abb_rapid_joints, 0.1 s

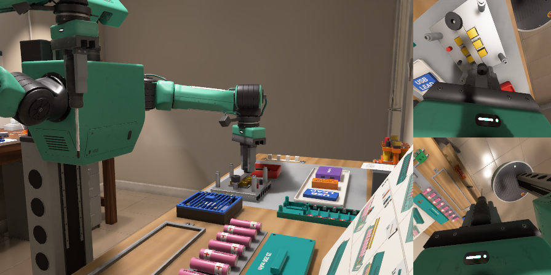R joints 156 71 -116 130 -51 106 -12, 333 -327 304, -1 0 -100, -95 32 1, 29. L joints 81 36 -80 109 85 -97 -54, 537 122 62, 0 0 -100, -80 60 0, 24. Torso joints 555. Base. Camera 877 -852 309, -43 89 -15, 90 44 -1
T_ROB_R: MoveAbsJ [155.8,71.0,-116.3,130.1,-50.7,105.6,-12.0], vmax, fine, tool0;
T_ROB_R: g_MoveTo 28.7;
T_ROB_L: MoveAbsJ [81.3,35.7,-79.6,109.1,84.8,-97.1,-54.2], vmax, fine, tool0;
T_ROB_L: g_MoveTo 23.5;
Set_torso [554.6];
Set_base [0.0,0.0,0.0];

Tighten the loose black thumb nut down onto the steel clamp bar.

T_ROB_R: MoveAbsJ [155.9,70.9,-116.2,129.9,-50.5,105.8,-12.0], vmax, fine, tool0;
T_ROB_R: g_MoveTo 0.0;
T_ROB_L: MoveAbsJ [82.2,35.8,-80.4,109.1,85.5,-96.6,-84.0], vmax, fine, tool0;
T_ROB_L: g_MoveTo 0.0;
Set_torso [552.6];
